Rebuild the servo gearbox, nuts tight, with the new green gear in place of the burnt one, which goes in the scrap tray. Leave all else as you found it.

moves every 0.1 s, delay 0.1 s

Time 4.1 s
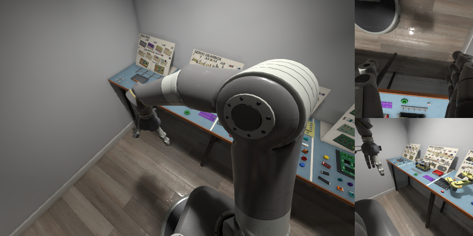C552 R462652340500600500411500546152t500408676i530590678m500590678r470590678e526533283 E528552

hold
R500497500
R500491500e500491500
R500483500e500482501
R500477500e500478500
R501474500e501478497
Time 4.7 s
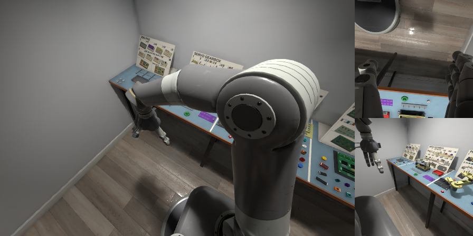C552 R462652340500600500411500546152t500408676i530590678m500590678r470590678e526534283 E528552

R501477500e501479498
R500479499e500480500
R500480500e500480500
R500481500e500480501
R500485500e499481503
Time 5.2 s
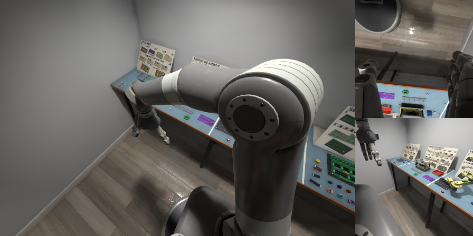C552 R462650340500600500411500546152t500408676i530590678m500590678r470590678e526533282 E528552

R500491500e499487503
hold
hold
hold
hold
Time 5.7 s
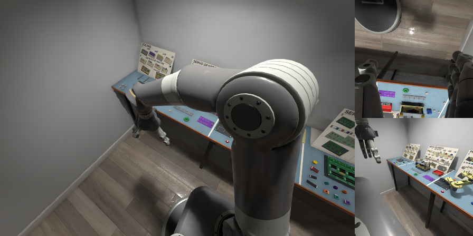C552 R462652340500600500411500546152t500408676i530590678m500590678r470590678e526533283 E528552

hold
E490498
E468492
E444486
E433484
E444487
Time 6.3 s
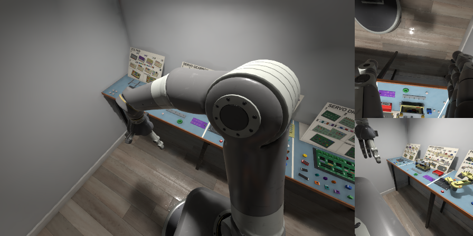C551 R450652335500600500407500536152t500408676i530590678m500590678r470590678e520533285 E521551

hold
hold
hold
hold
hold
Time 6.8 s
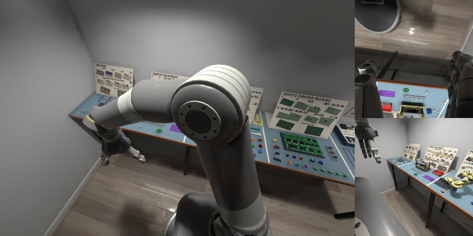C548 R431653324500600500401500517152t500408676i530590678m500590678r470590678e509534288 E510548

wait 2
E508500
E532500
E564500
E593500
E606500
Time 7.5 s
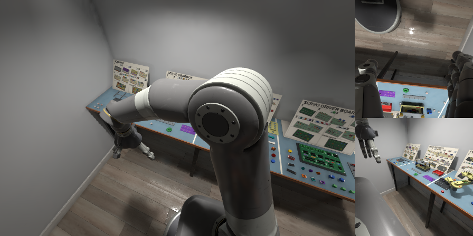C548 R447653333500600500406500533152t500408676i530590678m500590678r470590678e518534285 E520548

E600500
E575500
hold
hold
hold
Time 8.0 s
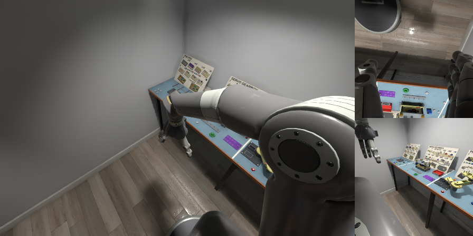C548 R495653344500600500428500569152t500408676i530590678m500590678r470590678e539534271 E544548

hold
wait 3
E495500
E477500
E449500
E417500
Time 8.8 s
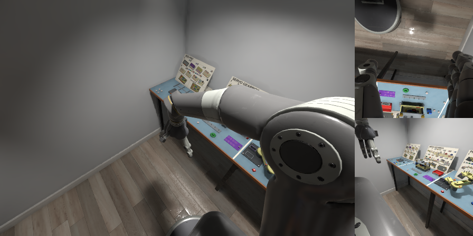C548 R493653344500600500427500568152t500408676i530590678m500590678r470590678e539534272 E543548

E388500
E365500
E351500
E347500
E352500
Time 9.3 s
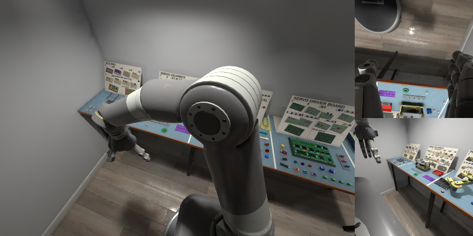C548 R429653322500600500401500515152t500408676i530590678m500590678r470590678e507534289 E509548

E367500
E391500
E422500
E455500
hold
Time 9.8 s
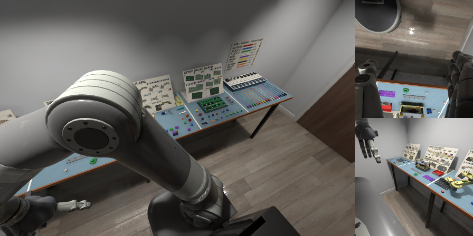C548 R385653258500600500414500448152t500408676i530590678m500590678r470590678e467534282 E469548

hold
hold
hold
hold
hold
R504500508500501500500t500505500i500495500m500495500r500495500
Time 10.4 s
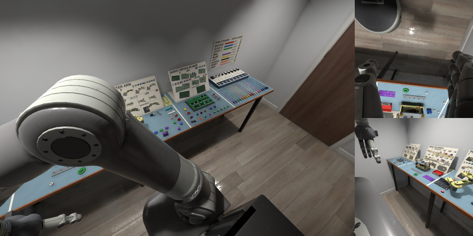C548 R384653250500600500418500442152t500408676i530590678m500590678r470590678e463534280 E465548

R508500519500503500500t500512500i500488500m500488500r500488500
R514500535500506500500
R520500548500508500500t500510499i500490499m500490499r500490499
R524500557500509500500t500508499i500489499m500489499r500489499
R526500561500510500500t500507500i500489500m500489500r500489500
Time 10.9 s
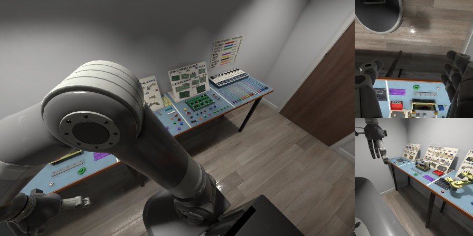C548 R391654267500600500413500450132t500421676i530576678m500576678r470576678e470531283 E465548

R526500562500510500500t500506500i500488500m500488500r500488500
R525500562500510499500t500507500i500487500m500487500r500487500
R527501561500510499500t500507499
R529501561501510499500t500508499i500495500m500495500r500495500
R533500559501510500500t500509499i500497500m500497500r500497500
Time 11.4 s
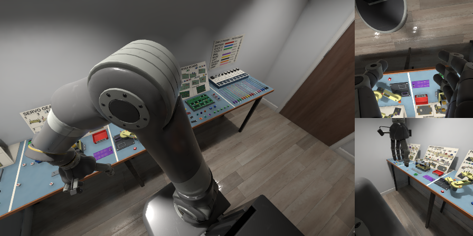C548 R405654302499600499405499468104t500431676i530558678m500558678r470558678e483526288 E465548

R537500555500511500500t500509500
R540500552500511499500t500506501i500494500m500494500r500494500
R543501551501511499500t500502500i500499500m500499500r500499500
R547501547501511499500t500506500i500497500m500497500r500497500
R551500544501511499500t500502500i500502500m500502500r500502500
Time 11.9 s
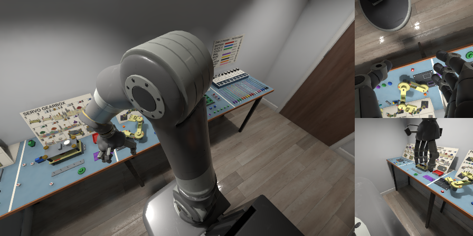C548 R427654332499600500401499488092t500439676i530554678m500554678r470554678e493524290 E465548

R554500540501511499500
R556500537500511499500
R557500535500511500500
R558501533501511499500
R558500533501511499500
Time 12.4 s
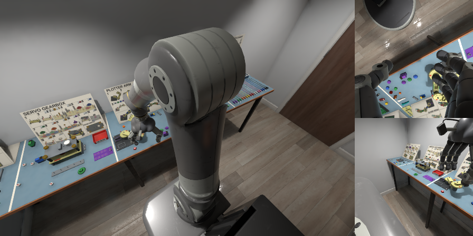C548 R458654353499600499400499510091t500441676i530556678m500556678r470556678e501523290 E465548

R558500532500511499500
R560500528500511499500
R562500523501512499500
R564500517501512499500
R566501512500511499500
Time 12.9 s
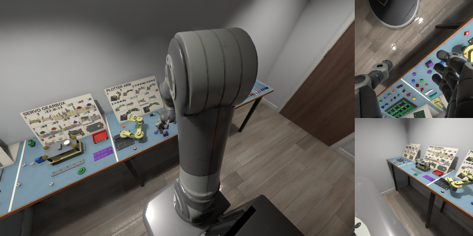C548 R491654368499600500405499531092t500441676i530556678m500556678r470556678e506523293 E465548

R567501506500510499500
R567500500501510498500
R566500493501510498500
R565500488500510499500
R564501485500509499500
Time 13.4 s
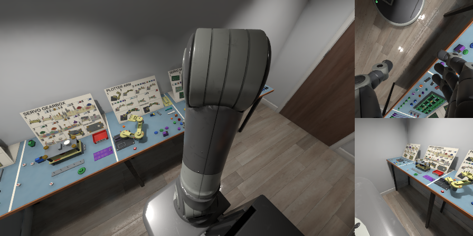C548 R528655369499600500413499549092t500441676i530556678m500556678r470556678e511523294 E465548

R564501483500509499500
R560501482500508499500
R554500483499507499500
R540500488499506499500
R524500493500504499500
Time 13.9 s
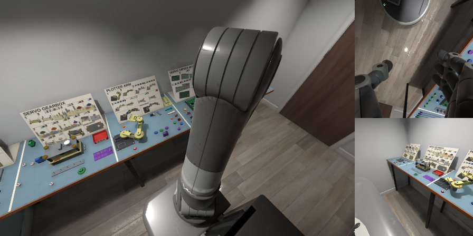C548 R561655359499600500422499562092t500441676i530556678m500556678r470556678e516524296 E465548

R510500497
R503500499
hold
hold
E502500
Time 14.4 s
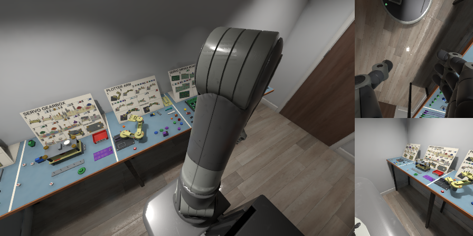C548 R565655358500600500423499564092t500441676i530556678m500556678r470556678e517524298 E465548

E516500
E544500
E577500
E608500
E629500
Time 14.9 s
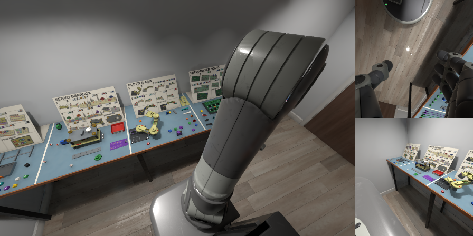C548 R591655341500600500438500579092t500441676i530556678m500556678r470556678e531524292 E477548

E638500
E634500
E617500
E588500
E553500
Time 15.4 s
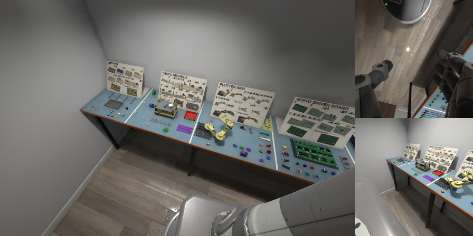C548 R640655253500600500504500600092t500441676i530556678m500556678r470556678e563524254 E518548

hold
hold
hold
hold
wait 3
B500500505
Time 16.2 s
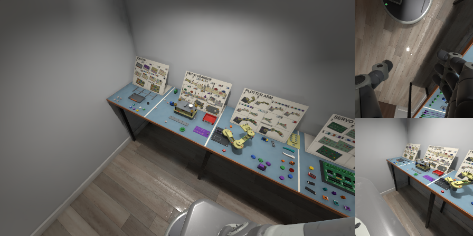C548 R642655234500600500517500599092t500441676i530556678m500556678r470556678e565524245 E525548

B499500515
B499500526
R499500501 B499500536
B499500545
R500500501 B498500554
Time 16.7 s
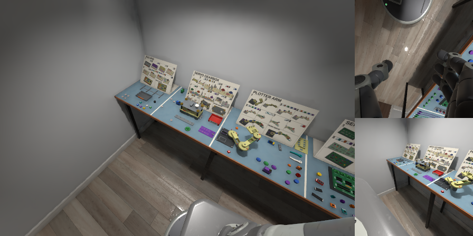C548 R642655234500600500517500599092t500441676i530556678m500556678r470556678e565524245 E525548

B498500561
B498500567
R500500501 B497500572
B497500576
B497500578
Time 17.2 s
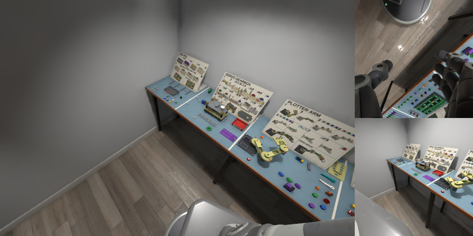C548 R642655234500600500517500599092t500441676i530556678m500556678r470556678e565524245 E525548

B497500578
B498500577
B498500575
B497500571
B497500566
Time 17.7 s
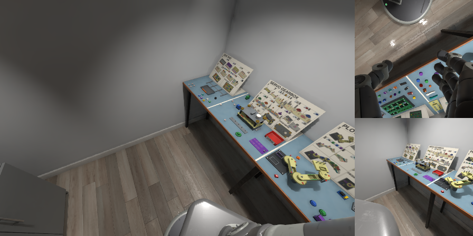C548 R642655234500600500517500599092t500441676i530556678m500556678r470556678e565524245 E525548

B498500560
B499500551
R500500500 B499500543
R500500499 B499500533
B499500523
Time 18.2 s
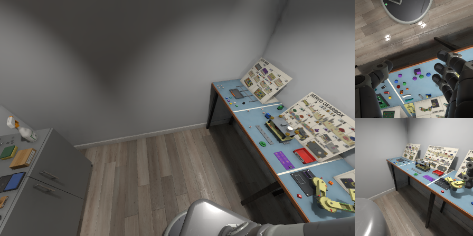C548 R642655234500600500517500599092t500441676i530556678m500556678r470556678e565524245 E525548

B499500513
R500500499 B501500505
B507500502
B515500504
R501500502 B523500508
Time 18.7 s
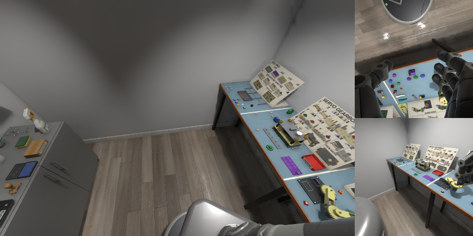C548 R642655234500600501517499599092t500441676i530556678m500556678r470556678e566524246 E525548

B530500511
B538500514
B545501517
B550501519
B556501520
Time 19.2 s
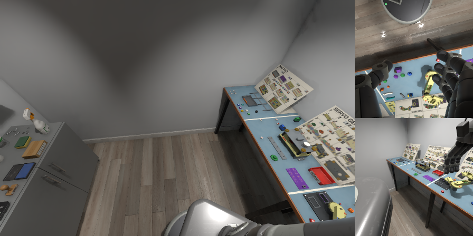C548 R642655234500600501517499599092t500441676i530556678m500556678r470556678e565524246 E525548

R500500501 B561501522
B564501524
B567502526
B569502527
B570502525
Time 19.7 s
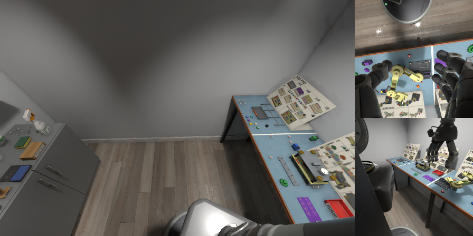C548 R642655234500600500517500599092t500441676i530556678m500556678r470556678e565524245 E525548

B569501525
B568502525
B566502526
B563501523
B559501521
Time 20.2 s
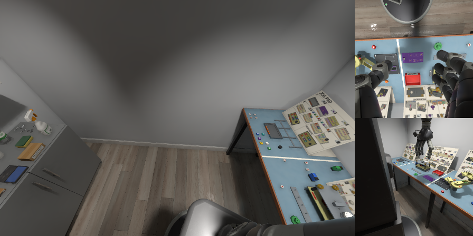C548 R642655234500600500517500599092t500441676i530556678m500556678r470556678e565524245 E525548

B554501521
B549501519
B543501516
B536501513
B528500510
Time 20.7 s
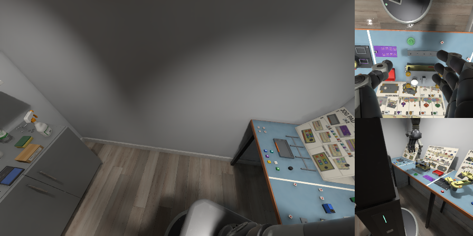C548 R642655234500600500517500599092t500441676i530556678m500556678r470556678e565524245 E525548

R499500498 B520500506
B512500505
hold
hold
hold
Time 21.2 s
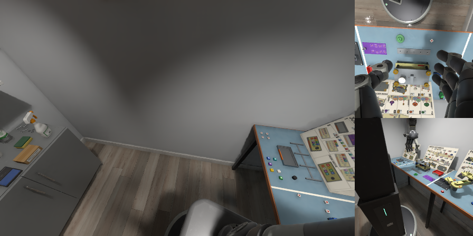C548 R642655234500600500517500599092t500441676i530556678m500556678r470556678e565524245 E525548

E492501
E473502
E445505
E415507
E387510
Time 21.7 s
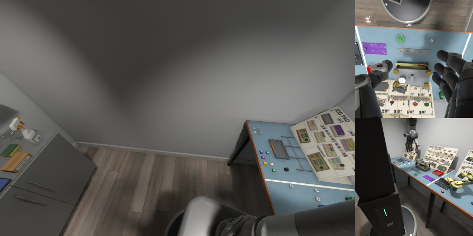C548 R641655249500600500507500600092t500441676i530556678m500556678r470556678e564524252 E519549

E365512
E350514
E343514
E344514
E354513
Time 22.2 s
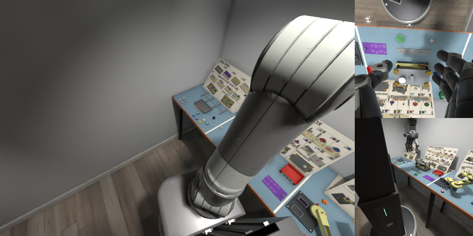C552 R592654341500600500439500579092t500441676i530556678m500556678r470556678e532523292 E478552

E372512
E398509
E429506
E460503
hold
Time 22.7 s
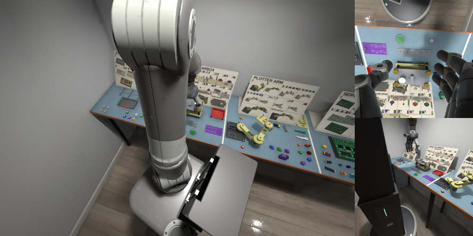C556 R503653377500600500403500524092t500441676i530556678m500556678r470556678e486522302 E440556

hold
hold
hold
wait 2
R499503507500516500500t500506500i500494500m500494500r500494500
R498507514500532500500t500512500i500488500m500488500r500488500
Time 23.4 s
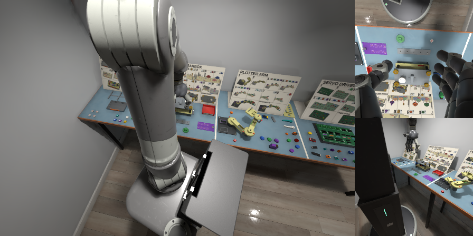C556 R494653378500600500402500518092t500441676i530556678m500556678r470556678e481522302 E436556

R497510519500542500500i500488500m500488500r500488500
R496510521500549500500t500511500i500488500m500488500r500488500
R496510522501553500500t500511500i500488500m500488500r500488500
R496511522501554500500t500512500i500488500m500488500r500488500
R496512523501554500500t500512500i500488500m500488500r500488500
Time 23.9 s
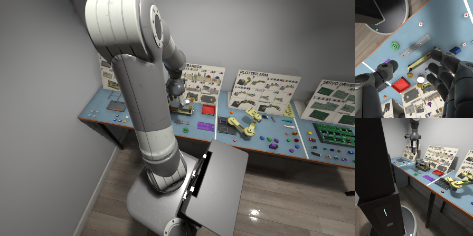C556 R492658388500600500447500585063t500455676i530540678m500540678r470540678e474526314 E436556

R495512523501554500500t500512500i500495500m500495500r500495500
R495511523502554500500t500506500i500495500m500495500r500495500
R496511523502554500500t500502500i500499500m500499500r500499500e469520522
R496512522501555500500t500504499i500496500m500496500r500496500e466524523
R495512523501555499500t500502500i500498500m500498500r500498500
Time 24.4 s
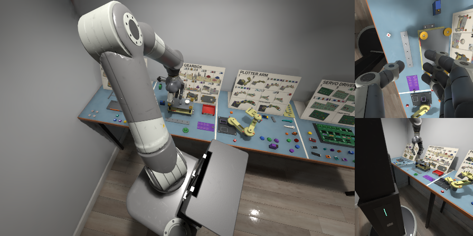C556 R490664401501600501548499588039t500467676i530530678m500530678r470530678e459535327 E436556

R496511523501554499500t500507498i500497499m500497499r500497499
R496511523501554500500t500501500i500500501m500500501r500500501
R496512523501554500500i500501500m500501500r500501500
R496512523501554499500
R496512523501554499500
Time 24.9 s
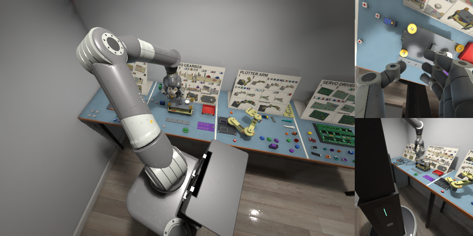C556 R487671413502600499600498502034t500471675i530528678m500528678r470528678e442553340 E436556

R496511523501555500500
R496511523500555500500
R497512523500553500500
R497511520500547500500
R498508516501538500500
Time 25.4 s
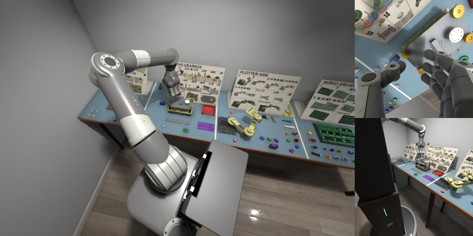C556 R485677426502600496551496414035t500470676i530529678m500528678r470529678e432576350 E436556

R498504509501522500500
hold
R500500500
hold
R500500500500500500500
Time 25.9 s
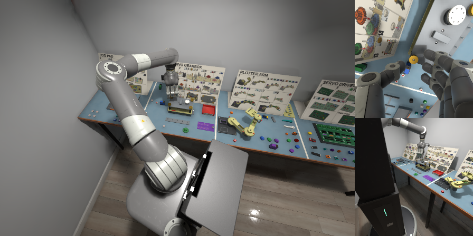C556 R484679431501600496517496401035t500470676i530529678m500529678r470529678e431584354 E436556

R500502500
R500504500
R499506500
R499506500
R500505500
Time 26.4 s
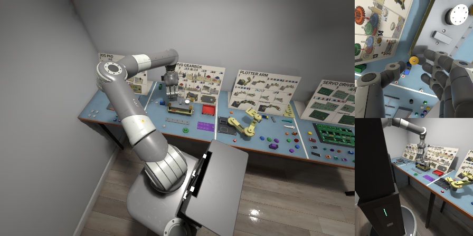C556 R484681431500600496516496401035t500470676i530529678m500529678r470529678e431585354 E436556

R500505500
R500506500
R500506499
R500505499
R500505500
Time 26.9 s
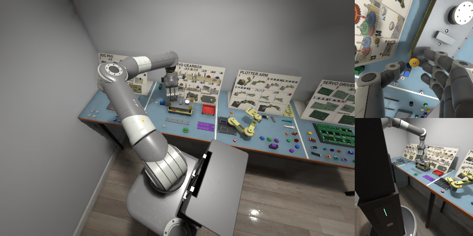C556 R484684431501600496517496401035t500470676i530529678m500529678r470529678e431586355 E436556

R500505500
R500505500
R500505500
R500506500e498507501
R500506500
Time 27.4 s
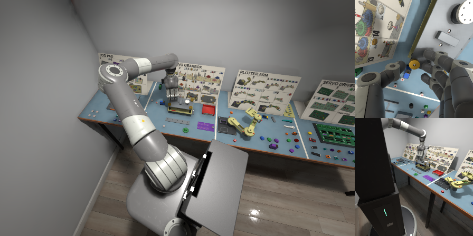C556 R483687431501600496517496401035t500470676i530529678m500529678r470529678e431588355 E436556

R500506500
R500505500
R500500500
Ri500500501m500500501
hold
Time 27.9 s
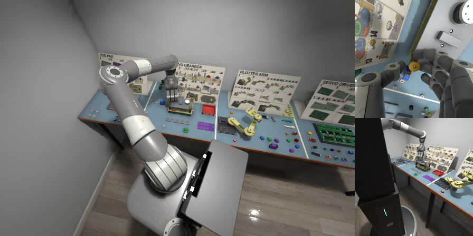C556 R483689431501600496517496401035t500470676i530528678m500528678r470529678e430590356 E436556

hold
hold
hold
R500499500
R500498500t500504500i500495500m500495500r500496500
Rt500511500i500488500m500488500r500488500
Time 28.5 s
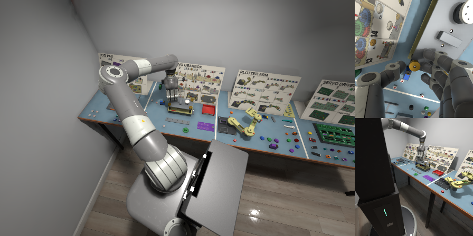C556 R483689431501600496517496401034t500470676i530528678m500528678r470529678e430590355 E436556

hold
Rt500503499i500499499m500499499r500499500
Rt500503498i500501499m500498498r500502499
Rt500508496i500499498m500495497r500501498
R500500500500496500500t500509496r500498498
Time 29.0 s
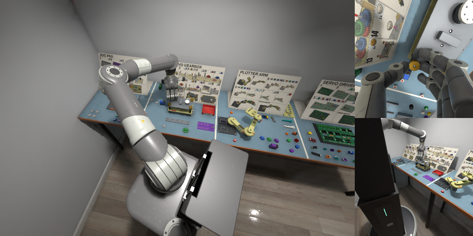C556 R483688431501600496517496401022t500478675i530520678m500523678r470521678e430589355 E436556

R499500500500477500500t500510497i500494499m500491498r500495499
R499499499500457500500i500496499
R499499499500448500500m500490497
R499500498500447500500t500509497i500498500m500489497r500497500
R500500498500447500500i500498500
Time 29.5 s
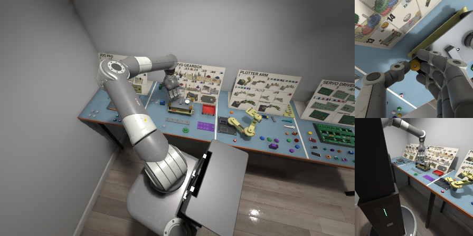C556 R483688431502600497566496425019t500481674i530515676m500523679r470517676e434582355 E436556

R500500498500447500500m500488497
R501500498500447500500e514479497
R501500499500447500500t500510497i500499500r500499500
R501500499500447500500
R501500499500447500500i500499500m500488496
